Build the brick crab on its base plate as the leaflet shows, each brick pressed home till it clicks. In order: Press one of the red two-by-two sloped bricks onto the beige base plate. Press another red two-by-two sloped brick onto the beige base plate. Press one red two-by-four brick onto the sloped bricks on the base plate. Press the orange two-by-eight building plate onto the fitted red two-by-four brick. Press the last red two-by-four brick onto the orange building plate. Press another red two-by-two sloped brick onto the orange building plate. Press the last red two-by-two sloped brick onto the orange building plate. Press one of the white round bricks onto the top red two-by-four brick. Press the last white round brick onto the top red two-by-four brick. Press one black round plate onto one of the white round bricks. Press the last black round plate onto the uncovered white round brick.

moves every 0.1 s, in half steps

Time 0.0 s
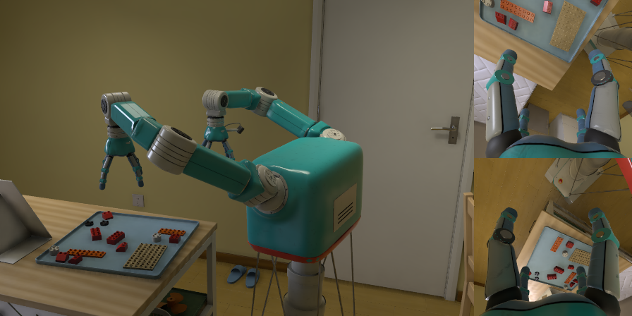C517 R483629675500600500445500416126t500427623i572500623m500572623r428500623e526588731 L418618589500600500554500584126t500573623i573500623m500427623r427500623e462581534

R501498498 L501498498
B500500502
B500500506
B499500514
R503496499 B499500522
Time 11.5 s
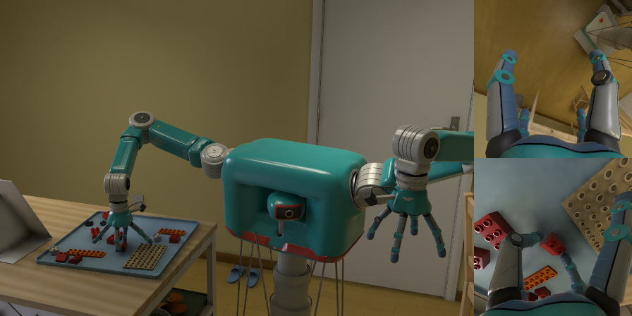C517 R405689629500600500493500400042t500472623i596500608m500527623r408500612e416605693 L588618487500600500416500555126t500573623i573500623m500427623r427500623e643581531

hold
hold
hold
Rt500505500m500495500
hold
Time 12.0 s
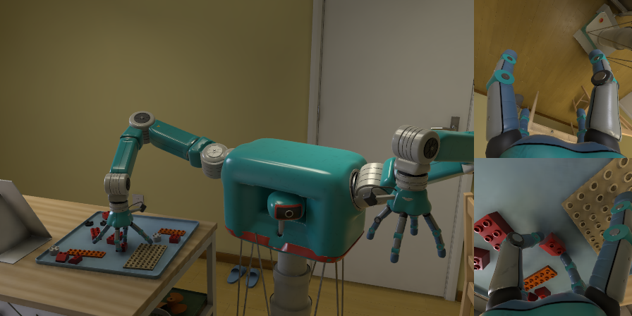C517 R405689629500600500493500400038t500475623i596500608m500526623r408500612e416605693 L588618487501600500416500555126t500573623i573500623m500427623r427500623e643581531

Rt500505500m500494500
Rt500505500m500494500
Rt500505500m500494500
Rt500505500m500497500
Rt500511494i498500502m500482491r497500497
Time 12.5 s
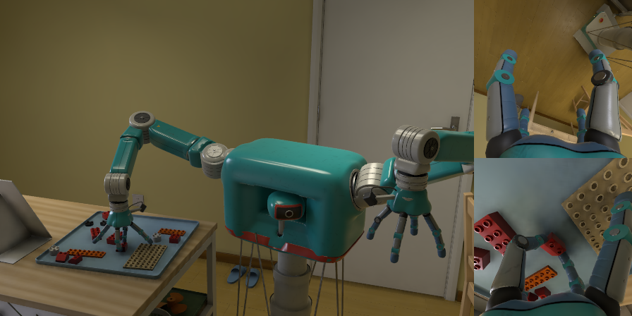C517 R405689629500600500493500400029t500479624i596500608m500521624r408500612e416605693 L588618487501600500416500555126t500573623i573500623m500427623r427500623e643581531

Rt500522486i496500504m500467477r499500500
R500498500t500530478i495500504m500458463r502500502
Ri495500504m500459465r504500503
R504488500i495500504r505500504
R510474499i495500504r505500504
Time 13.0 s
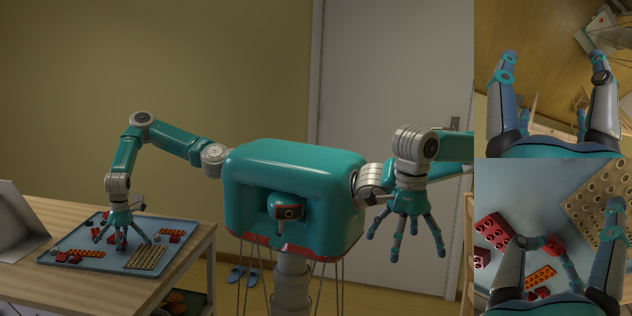C517 R405687629500600500493500400025t500481622i590500614m500519623r411500615e416604693 L588618487501600500416500555126t500573623i573500623m500427623r427500623e643581531

R515468497500518500500i494500504r505500503
R519474495500546500500
R522480494500566500500i495500503r502500501
R525484493500572500500i494500503r504500502
R525486496500572500500i494500503r505500503
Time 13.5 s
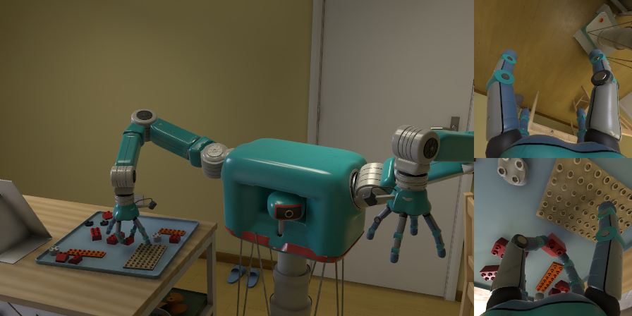C517 R411682627500600500446500416025t500481622i582500619m500519623r417500618e417603694 L588618487501600500416500555126t500573623i573500623m500427623r427500623e643581531

R526490494500572500500
R526490494500574500500i495500503r504500502
R526492494501574498500
R526492494501572498500
R526494494500572500500r502500501
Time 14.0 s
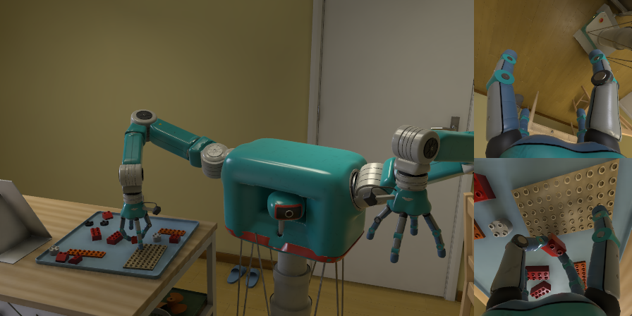C517 R418680625500600500405500469025t500481622i576500622m500519623r422500621e417603694 L588618487501600500416500555126t500573623i573500623m500427623r427500623e643581531

R527498492500574500500
R526504494500574500500
R524512495500558500500e493500487
R518520496500530500500
R513516498
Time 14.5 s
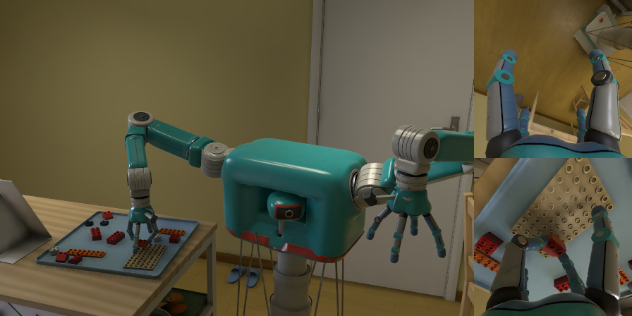C517 R424683624500600500401500516025t500481622i576500622m500519623r424500622e415604691 L588618487501600500416500555126t500573623i573500623m500427623r427500623e643581531

R506510501
hold
hold
hold
hold
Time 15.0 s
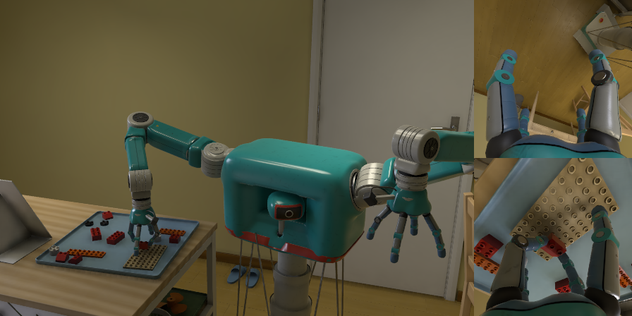C517 R424684624500600500401500516025t500481622i576500622m500519623r424500622e414604690 L588618487500600500416500555126t500573623i573500623m500427623r427500623e643581531

hold
R500502500
R500508500499500502500
hold
hold
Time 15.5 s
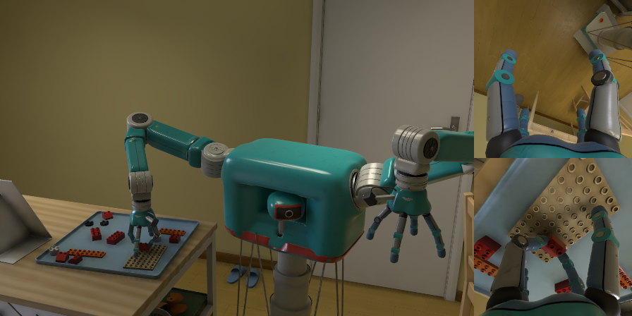C517 R424686624499600500401499516025t500481622i576500622m500519623r424500622e414605690 L588618487501600500416500555126t500573623i573500623m500427623r427500623e643581531

R500498500
hold
hold
hold
R502502501
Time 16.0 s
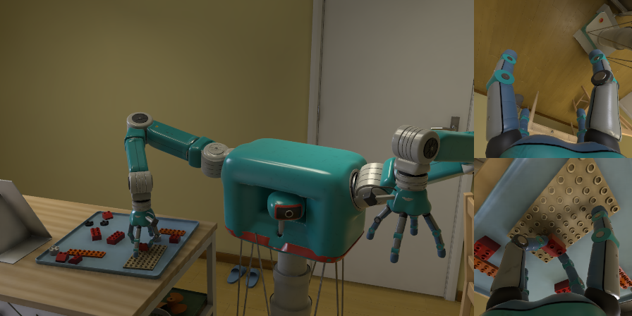C517 R424686624499600500401499516025t500481622i576500622m500519623r424500622e414605689 L588618487501600500416500555126t500573623i573500623m500427623r427500623e643581531

R502508501
R500510500
R499514502
R500514504
R501514507
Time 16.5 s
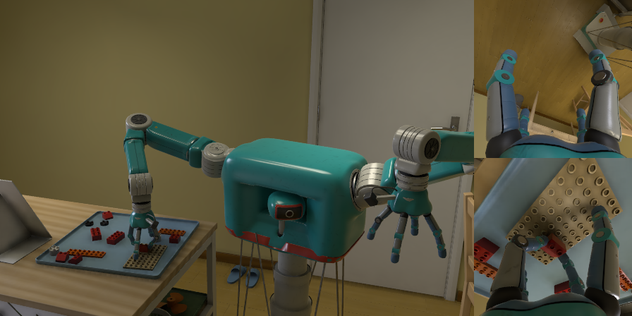C517 R424687623499600501401499516025t500482622i576500622m500519622r420500620e413605688 L589618487500600500416500555126t500573623i573500623m500427623r427500623e643581531

hold
hold
R498490503 B500500500
R499484506
R502486505493502501500
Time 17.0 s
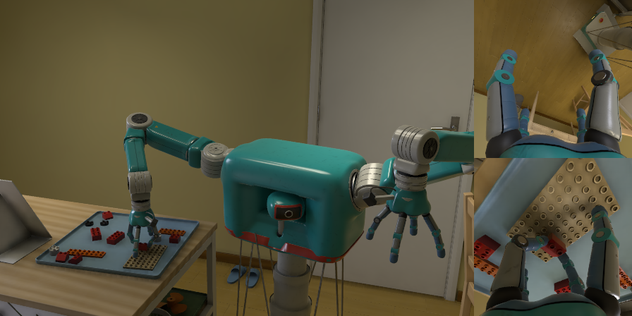C517 R424685624499600500401499516025t500481622i576500622m500519622r423500622e414605689 L588618487501600500416500555126t500573623i573500623m500427623r427500623e643581531

R504490505494502499500
R500494504496500500500
hold
hold
hold
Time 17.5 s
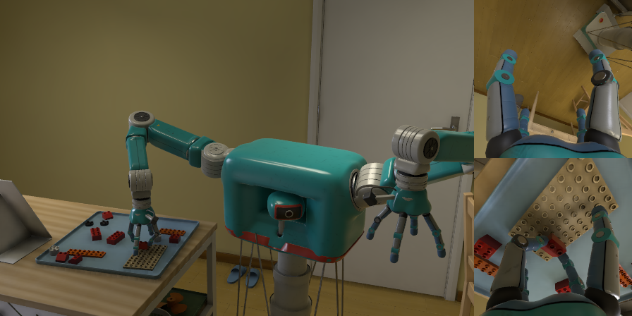C517 R424685624499600497401500517025t500481622i576500622m500519622r423500622e415604692 L588618487501600500416500555126t500573623i573500623m500427623r427500623e643581531

hold
hold
R502502497503500499500
R503506495504500500500
R502504497
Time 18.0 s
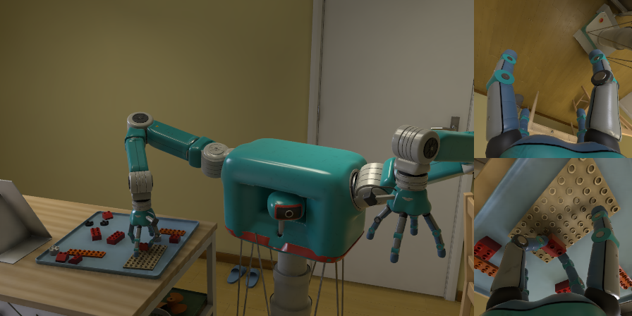C517 R424686624500600499401500517025t500481622i576500622m500519622r423500622e414605690 L588618487501600500416500555126t500573623i573500623m500427623r427500623e643581531

hold
hold
hold
hold
R500500500
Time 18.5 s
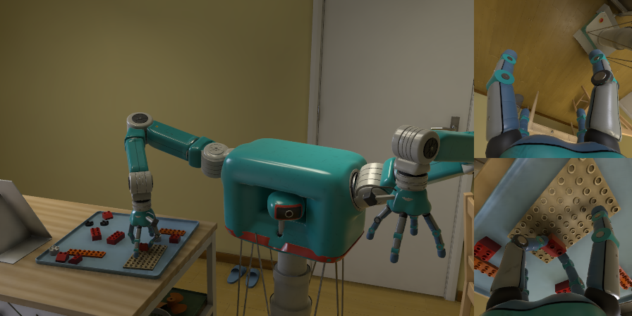C517 R424686623499600499401500517025t500482622i576500622m500519622r423500622e414605690 L588618487501600500416500555126t500573623i573500623m500427623r427500623e643581531

R499506502500498500500
R499512502
R501514503
R500514504500500500500
R502514505
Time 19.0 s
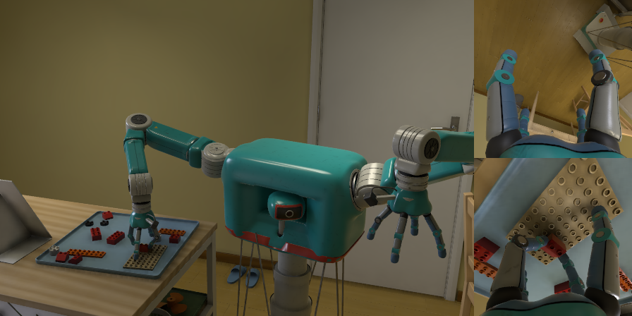C517 R424687623499600501401499516025t500482622i576500622m500519622r420500620e413606688 L589618487500600500416500555126t500573623i573500623m500427623r427500623e643581531

R502514505
hold
hold
R500492504
R500486504
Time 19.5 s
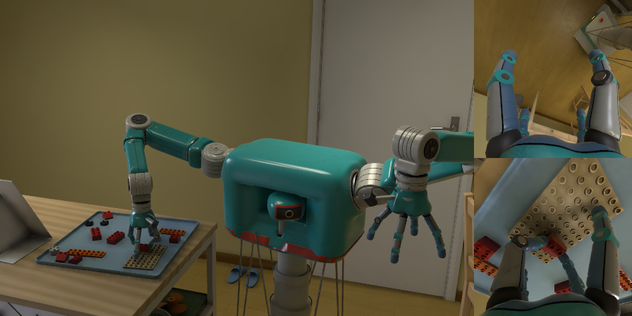C517 R424686624499600501401499516025t500482622i576500622m500519622r422500621e413605688 L588618487501600500416500555126t500573623i573500623m500427623r427500623e643581531

R500486504496502500500
R502490505495502497500
hold
hold
hold
hold
